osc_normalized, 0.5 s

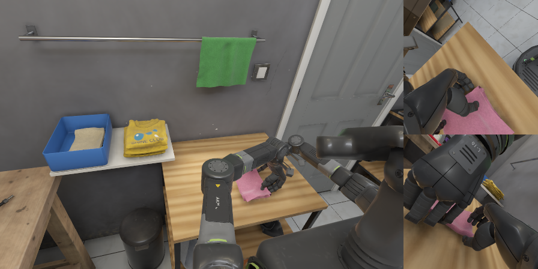R 574 -177 28, 9 43 -90, 1 90 44, 35, tips 15 22 125, 21 72 125, 4 71 125, -13 72 122, -27 74 109. L 453 -174 28, 1 41 -91, 1 91 41, 34, tips 15 -22 124, 21 -72 125, 4 -72 125, -13 -72 122, -28 -73 109. Base. Camera -47 301 731, 78 -24 -58, -26 -96 6

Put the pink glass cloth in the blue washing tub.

[-0.003, -0.112, 0.057, 0.000, 0.000, 0.000, 0.26, 0.000, 0.000, 0.000, 0.000, 0.000, 0.000, 0.000, 0.000, 0.000, 0.000, 0.000, 0.000, 0.000, 0.000, 0.000, -0.003, -0.109, 0.053, 0.000, 0.000, 0.000, 0.28, 0.000, 0.000, 0.000, 0.000, 0.000, 0.000, 0.000, 0.000, 0.000, 0.000, 0.000, 0.000, 0.000, 0.000, 0.000, 0.000, 0.000, 0.000]
